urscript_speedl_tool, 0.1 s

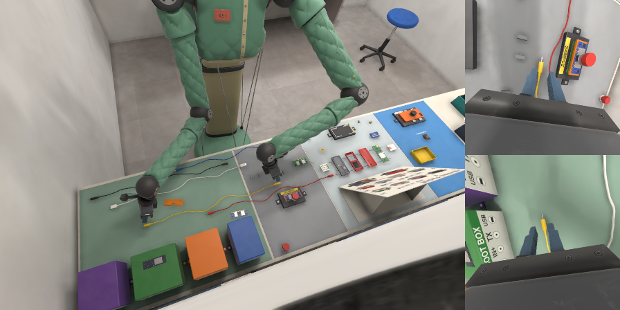R -346 1053 263, -25 90 -35, -35 25 90, 22. L 271 1054 472, 40 91 -13, 26 -25 -93, 22. Base. Camera 1949, 4 87 49, 100 -5 0

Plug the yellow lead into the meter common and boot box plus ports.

speedl(in_tool([-0.001, -0.002, 0.017, -0.06, 0.01, -0.02]), a=5) # right
rq_move(203) # right
speedl(in_tool([-0.001, -0.002, 0.018, 0.10, 0.04, 0.01]), a=5) # left
rq_move(203) # left
set_base([0.000, 0.000, 0.00])
